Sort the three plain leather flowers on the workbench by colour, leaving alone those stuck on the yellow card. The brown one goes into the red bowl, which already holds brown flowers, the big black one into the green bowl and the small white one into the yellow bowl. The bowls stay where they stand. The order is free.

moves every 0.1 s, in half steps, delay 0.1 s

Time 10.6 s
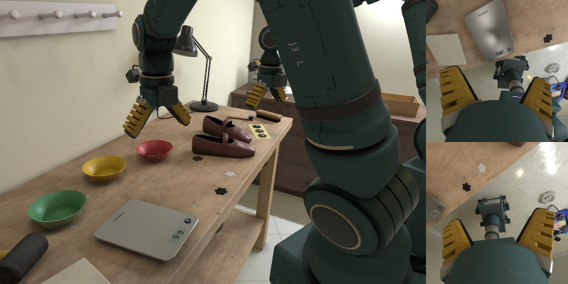C524 R544568466500600500579500561087e610480432 L474562398500600500579500561087e512476333

hold
R507498501 L503504505500502500500
R517494502 L510510515500506500493
R537488505 L521522532500514500500
R561482508 L533534553499524498488
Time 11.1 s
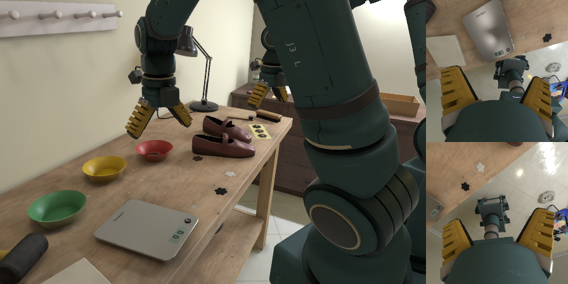C524 R546567466500600500579500561087e612479432 L475564400500600500581500559081e511476334

R583474512 L541546569499532498500
R595470513 L547552577502536499492
R600468513 L552554581502536499500
R602468514 L553556583501538497493
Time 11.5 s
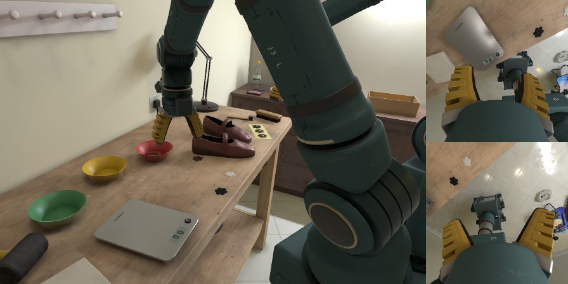C524 R564562469500600500579500561087e624476426 L484574415501600500592499538068e507480345

R603468516 L552556586501538497500
R602470514 L551556584502538499492
R602468514 L551556584502538499500
R604468513 L551556584501538497492
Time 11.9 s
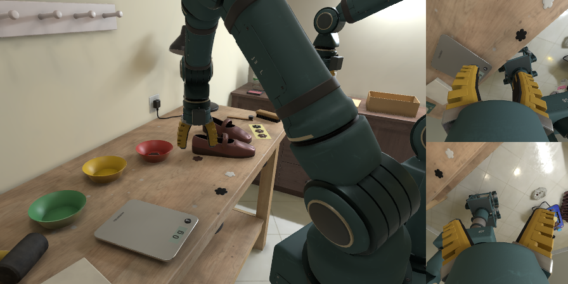C524 R585555472500600500579500561087e638473417 L495586432502600499599498512055e504487362

R602468514 L551556584501538497500
R601468515 L550556582502538499492
R595470513 L550556582502538499500
R585474511 L550554582502536499500
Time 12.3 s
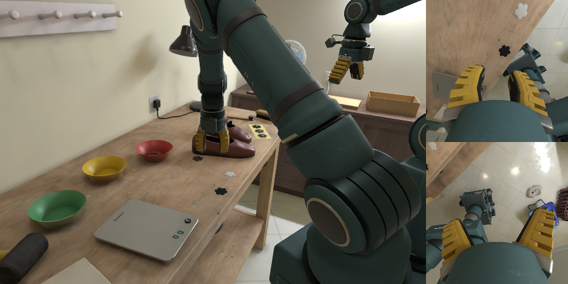C524 R607548475499600500579500561087e648473407 L505597450504600498599496484042e503498380

R568478509 L549558580501534497500
R545486508 L547558577501532497492
R522494504 L539558565502524499500
R507498501 L533558555502516499500
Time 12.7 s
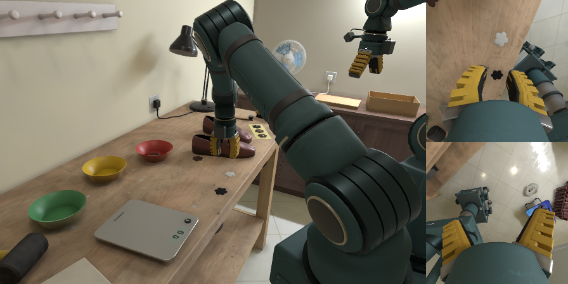C524 R619544476500600500579500562087e653473402 L516610466505600497592494461036e506512396

L523548540502508499500
L513534525
L507518512
L503508505501500502500
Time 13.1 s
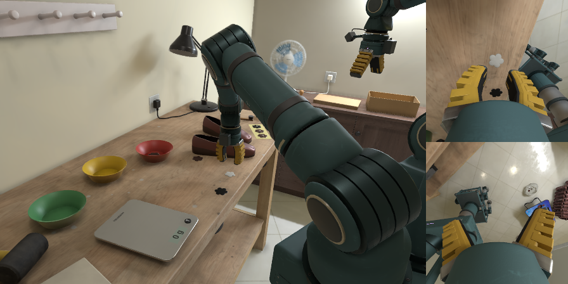C524 R620544477500600500579500561087e653473402 L520619474505600497590494456036e510523405

hold
hold
hold
L500506500
L500514500
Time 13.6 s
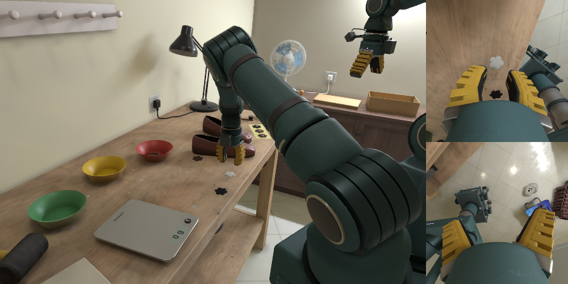C524 R620544476500600500579500561087e653473402 L520619474504600498589495456036e510524406

L500528500
L498538501
L500542500
L500538500
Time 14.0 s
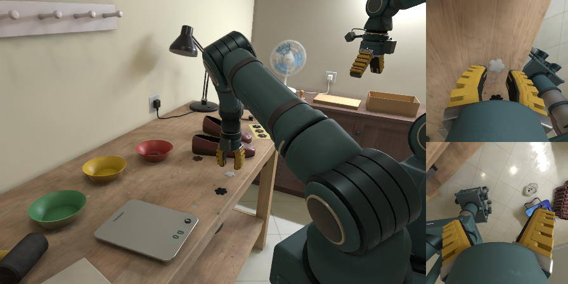C524 R620544476500600500579500561087e653473402 L520625474505600498589495456036e510527407

L500530500
L500522500
L507510496
L519506492
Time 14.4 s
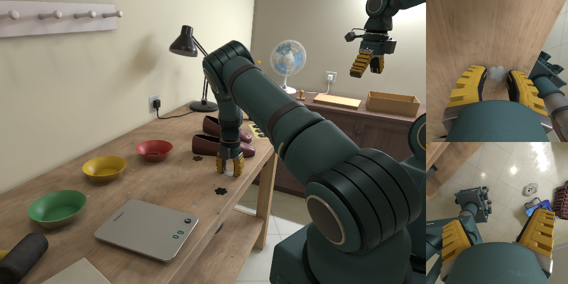C524 R620544476500600500579500561087e653473402 L520631474504600498590495456036e511531409

L535506484
L550508476
L559508471498500496507
L559508471
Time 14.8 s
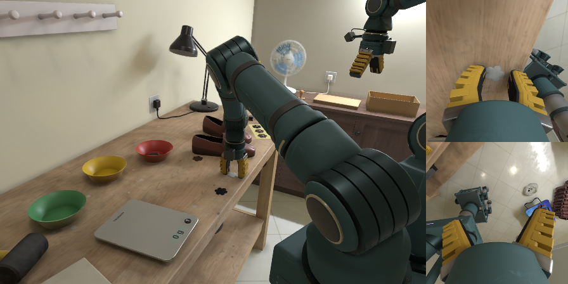C524 R619544476500600500579500561087e653473402 L525631472503600499590497456040e513528409

L546508476
L535508481
L521508489
hold
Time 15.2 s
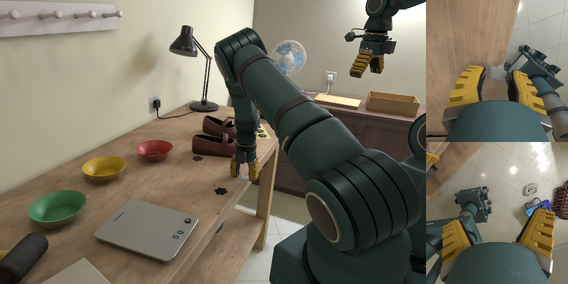C524 R620544476500600500579500561087e653473402 L533631468503600499590497456041e516524409

hold
hold
hold
hold
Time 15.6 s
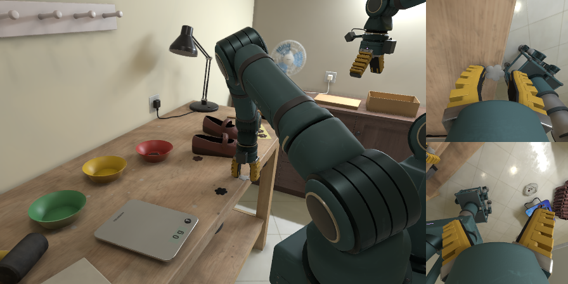C524 R620544476500600500579500561087e653473402 L533631468503600499590497456041e517524409

L504504498500502500500
L500500500504502507500e507494501
L506496499508500519500
L513492495512500527500
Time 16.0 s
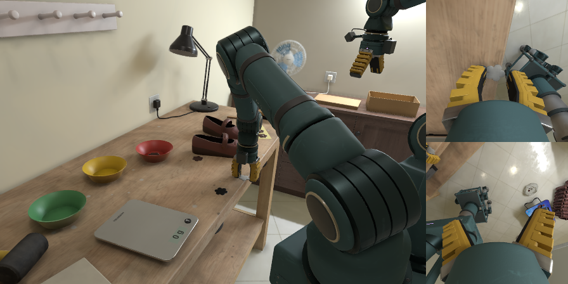C524 R620544476500600500579500561087e653473402 L533631468500600500589501455036e517524409

L519492492515500533500
L519496492518500534500
L515502494517500532500
L511506494515500533500
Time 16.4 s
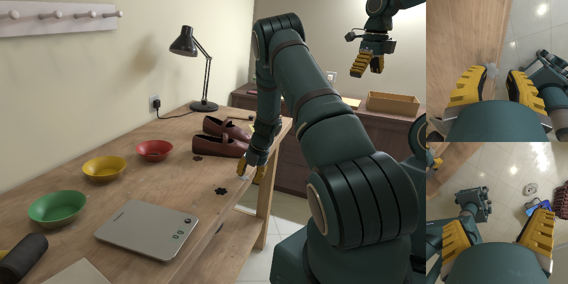C524 R620544476500600500579500561087e653473402 L537630467477597512586526457036e535516411

L504506498515500533500
L502506499517500532500
L498504501517500532500
L496504502515500533500
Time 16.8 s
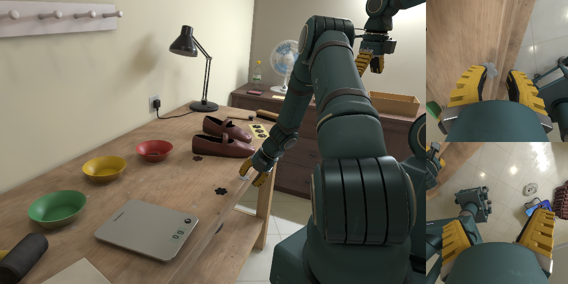C524 R620544476500600500579500561087e653473402 L538631466456587522578549461036e560516412

L496506502516500535500
L496508502518500534490
L497506504517500532500
L495504503516498530500
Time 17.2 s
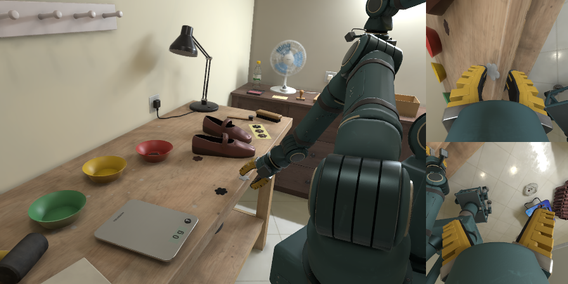C524 R620544476500600500579500561087e653473402 L537632467437571532564570468036e586525410

L496502502510500519490
hold
hold
L500502500498498501478
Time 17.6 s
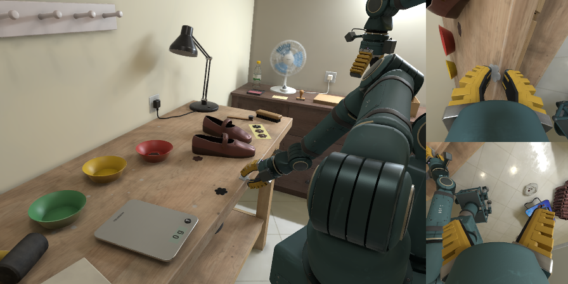C524 R620544476500600500579500561087e653473402 L536633467430562536555579473022e598535407

hold
L500500500500500500500
hold
L498500501
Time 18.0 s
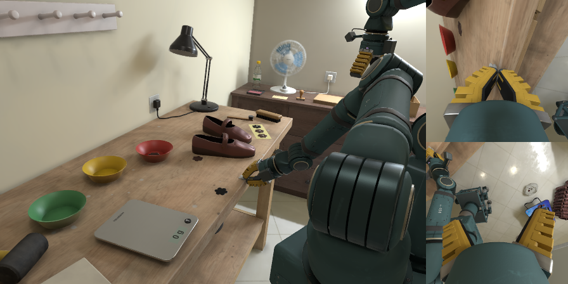C524 R620544476500600500579500561087e653473402 L536632467429561535555579473000e597534408

L495490503
L487474505499500498500
L473452505496500493500
L463438504493500488500
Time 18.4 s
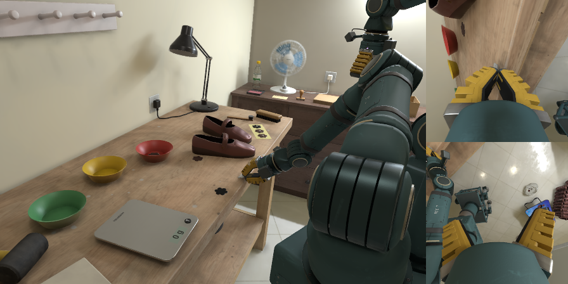C524 R620544476500600500579500561087e653473402 L535629468430562535556578472000e596532407

L465446503493500488500
L478466501494500489500
L489482501
hold
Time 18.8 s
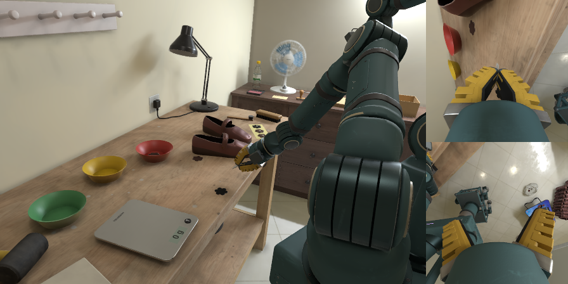C524 R620544476500600500579500561087e653473402 L529619468436569532562572469000e584518407

hold
hold
L490498498
L476496497499502498500
L450492495497504495500
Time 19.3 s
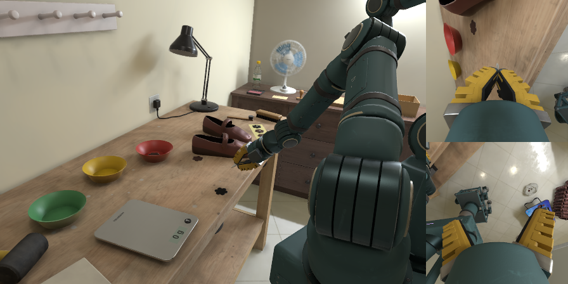C524 R620544476500600500579500561087e653473402 L527618468436569532562572469000e583517407

L428488493496506493500e454482506
L409484490495508491500e444482509
L400486487494510492500
L397486489494510492500
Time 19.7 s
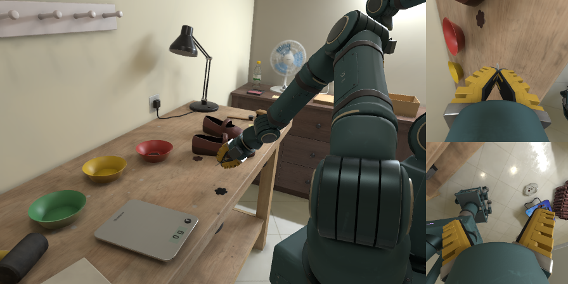C524 R620544476500600500579500561087e653473402 L511616466441574533564568464000e575514409

L394488488494508492500
L395488490495508491500
L391490487493510490500e358470489
L397494489493510490500e310456467
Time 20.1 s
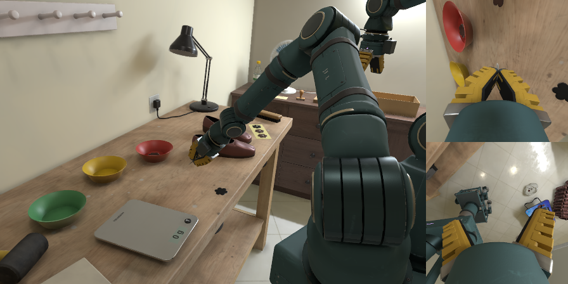C524 R620544476500600500579500561087e653473402 L489614463448579533565562456000e561513411

L388492489495508491500e295464446
L392494489495510491500e317490436
L392494489494510492500
L392494489494510492500
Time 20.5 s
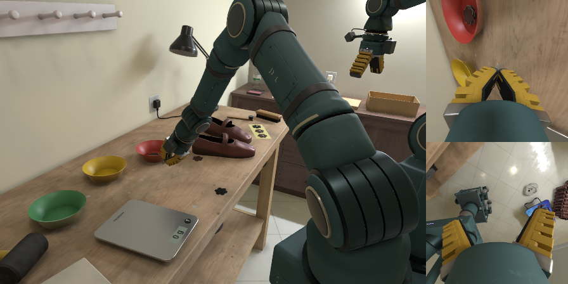C524 R620544476500600500579500561087e653473402 L467613461455583532566555449000e522507401

L393494486495510491500
L393496486494510489500
L391496487493510490500
L396504492494510492500
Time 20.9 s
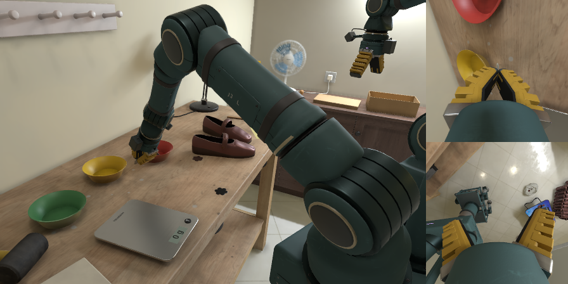C524 R620544476500600500579500561087e653473402 L444611459463588531566548442000e493514386

L406512498496508493500
L418524507497506495500
L431534516498504496500
L448540521
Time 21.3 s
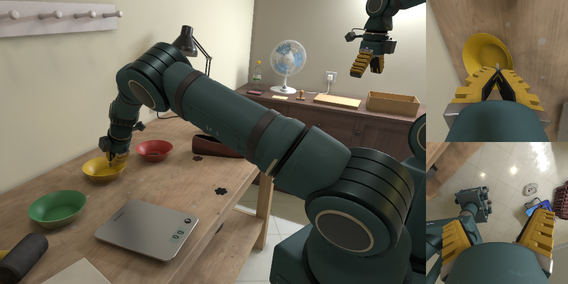C524 R620544476500600500579500561087e653473402 L425615459469590530566543438000e479530379

L460542523498502501500
L475534522
L485526515501502502510
L493512508501500502509
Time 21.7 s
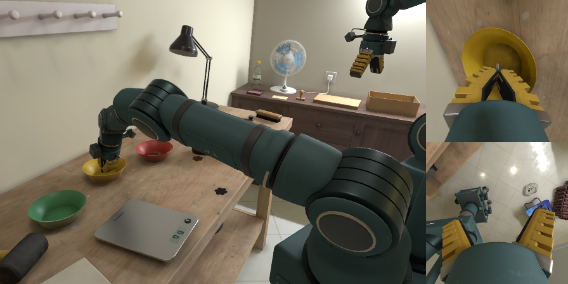C524 R620544477500600500579500561087e653473402 L418622463470591529565542436000e477547384

hold
L501500502500500500500
hold
L500500500
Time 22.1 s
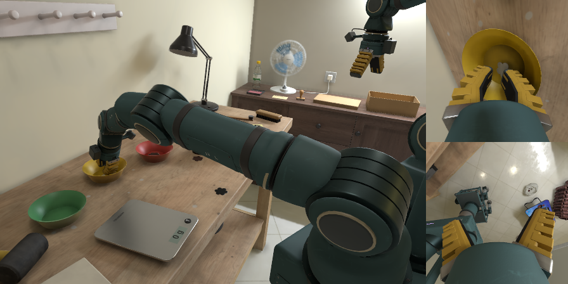C524 R620544476500600500579500561087e653473402 L417623464470591530565542437017e478549385

hold
hold
L500498500
L504490495
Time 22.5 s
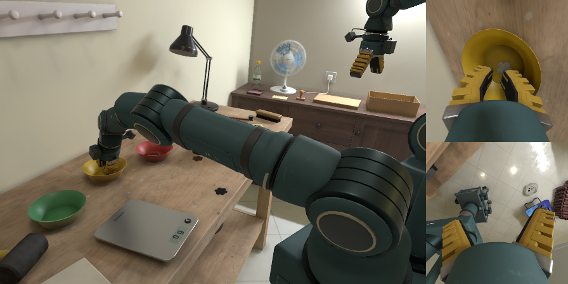C524 R620544476500600500579500561087e653473402 L417623464470591530565542437017e478549385

L511480490
L523460483
L536448479
L555444489502498504500
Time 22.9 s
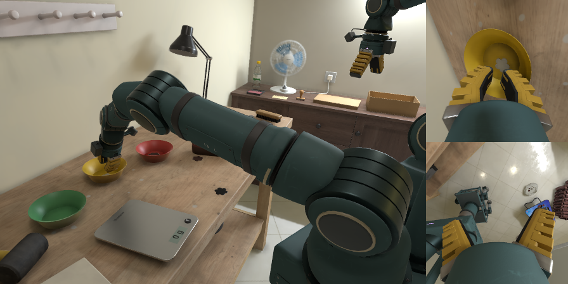C524 R620544477500600500579500561087e653473402 L420618461470591530565542437017e477542382

L573454505505498504500
L586474527505496504500
L590492543505496504492
L592504551506496506500
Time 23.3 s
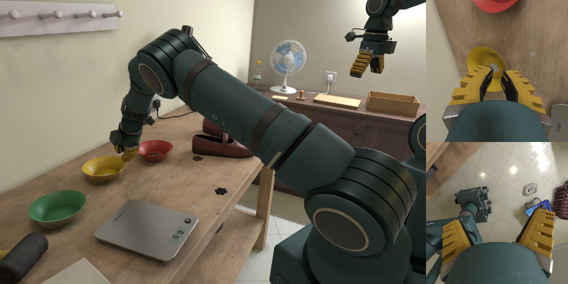C524 R620544476500600500579500561087e653473402 L436610464466589532565547439017e483524381

L591504552506496508500
L594504554506496508500e566482556
L592506553506496508500e569488554
L592508553506494506500
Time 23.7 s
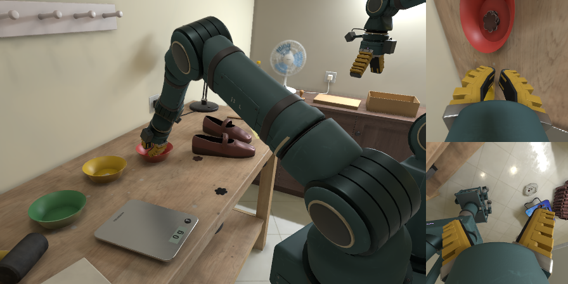C524 R620544476500600500579500561087e653473402 L455610475460585535563553444010e496519393

L591506552506494506490
L592506553506496508500
L590510554506496508500
L575518553506496506500
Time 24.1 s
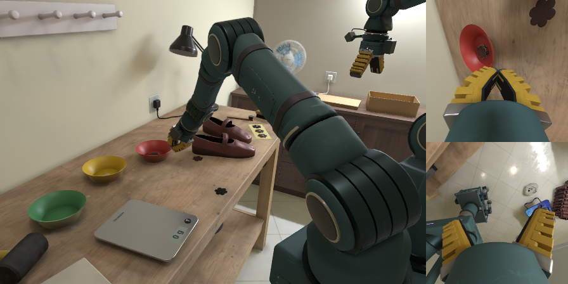C524 R620544476500600500579500561087e653473402 L474612486455581537562558448000e513518404

L560528554505498504500
L542538550
L532542548501498502500
L517534536
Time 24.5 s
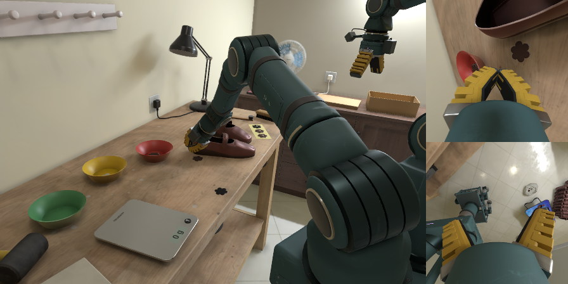C524 R620544476500600500579500561087e653473402 L486618497452579538562561450000e523526412

L508524523
L500510509
L501504502
hold
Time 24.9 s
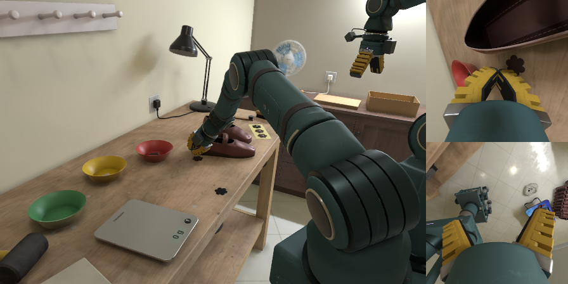C524 R620544476500600500579500561087e653473402 L488623501451579538562562451000e525534416

hold
L499504503
L497510506
L496518509
L495524512
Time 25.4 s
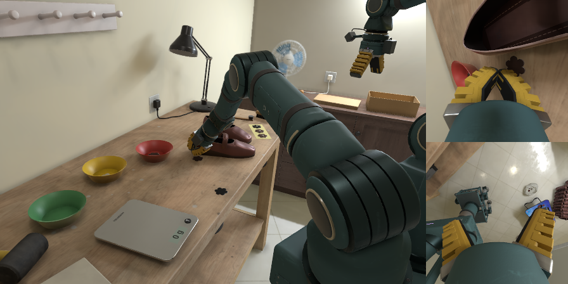C524 R620544476500600500579500561087e653473402 L488624501451579538562562451000e524535416

L498522508
L501520502
L504510495
L511506487
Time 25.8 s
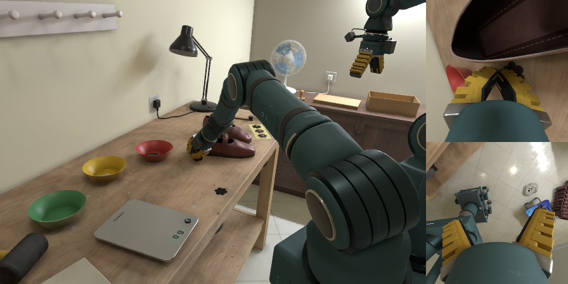C524 R620544476500600500579500561087e653473402 L487628503452579538562562451000e524540417

L522502477
L535502468
L547502457
L555502446
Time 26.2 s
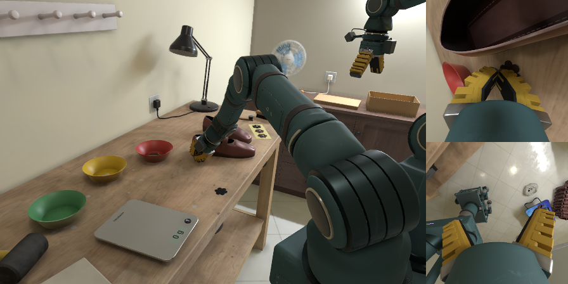C524 R620544476500600500579500561087e653473402 L491629499452579538562562451000e528535417

L558502442
L556502443
L549502451e565470495
L538498462500500500500e554478494
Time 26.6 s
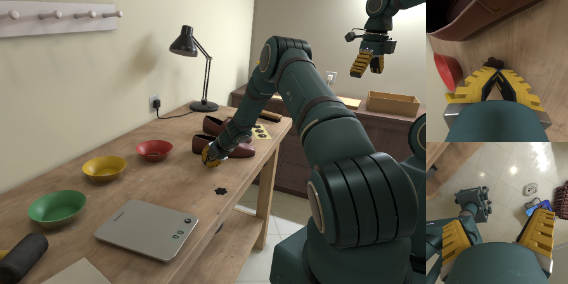C524 R620544476500600500579500561087e653473402 L503629487452579538562562451000e544526417

L526500473
L516500483
L507500492
hold
